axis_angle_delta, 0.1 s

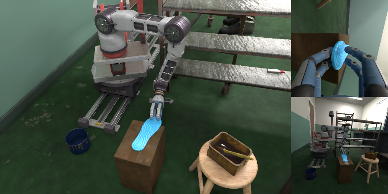R 714 189 309, 90 -30 -30, 29 -9 95, 26, tips 18 -21 147, 18 21 147, -18 21 147, -18 -21 147. Base. Camera 1564 101 1228, -75 4 -66, 11 99 -7

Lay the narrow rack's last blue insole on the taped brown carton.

position: -1.6 1.7 0.0; gripper: 2.5; thumb: 0.0 0.0 0.0; index: 0.0 0.0 0.0; middle: 0.0 0.0 0.0; ring: 0.0 0.0 0.0
base: 0.0 0.0 0.0
